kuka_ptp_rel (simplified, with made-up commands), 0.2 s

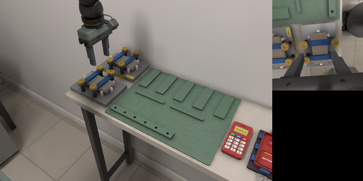R joints -14 26 -16 94 8 61 86, 569 21 1010, 1 -1 -100, -100 0 -1, 60. Torso joints 499. Base. Camera 98 -479 1439, 60 45 -66, 57 -82 -4

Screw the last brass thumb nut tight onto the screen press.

PTP_REL {A1 0.15, A2 -1.74, A3 0.49, A4 0.83, A5 -0.69, A6 0.34, A7 -2.95}
